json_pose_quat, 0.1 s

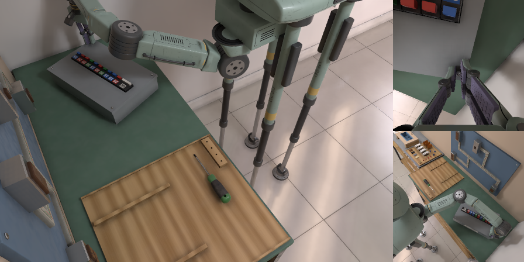R 573 -488 94, 0 0 -100, 50 -87 0, 7. Base. Camera 792 680 923, -32 -51 -80, -84 54 -1
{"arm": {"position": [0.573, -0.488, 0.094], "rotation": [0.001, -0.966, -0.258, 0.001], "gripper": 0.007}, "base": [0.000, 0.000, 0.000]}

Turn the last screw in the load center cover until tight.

{"arm": {"position": [0.574, -0.491, 0.094], "rotation": [0.001, -1.000, 0.007, 0.000], "gripper": 0.000}}
